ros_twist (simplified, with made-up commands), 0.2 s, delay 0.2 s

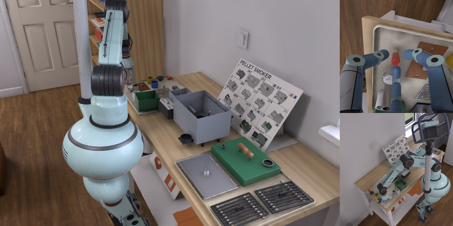R 224 545 47, 1 -4 -100, 95 -32 2, 32, tips 0 -24 147, 20 12 146, -21 12 146. Base. Camera -236 -1088 786, 36 79 -50, 91 -41 -1

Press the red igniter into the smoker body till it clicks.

twist: {linear: {x: 0.000, y: 0.000, z: 0.000}, angular: {x: 0.00, y: 0.00, z: 0.00}}
gripper: {position: 0.023}
thumb: {thumb_x: 0.000, thumb_y: 0.030, thumb_z: 0.000}
index: {index_x: -0.021, index_y: -0.011, index_z: 0.004}
middle: {middle_x: 0.016, middle_y: -0.011, middle_z: 0.005}
cmd_vel: {linear: {x: 0.000, y: 0.000}, angular: {z: 0.00}}
